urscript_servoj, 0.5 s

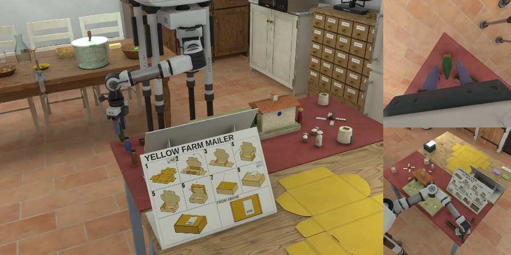R joints 14 97 98 89 83 82 30, 537 -477 79, 0 0 -100, -74 67 0, 42. Torso joints 633. Base. Camera 2059 -751 847, -82 33 -46, 40 92 -5
servoj([0.2459, 1.6851, 1.7155, 1.5562, 1.4519, 1.4305, 0.5169])
rq_move(158)
set_torso([0.633])
set_base([0.000, 0.000, 0.0000])

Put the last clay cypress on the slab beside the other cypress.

servoj([0.2475, 1.6696, 1.7307, 1.5562, 1.4678, 1.4137, 0.5144])
rq_move(250)
set_base([0.000, 0.000, 0.0001])
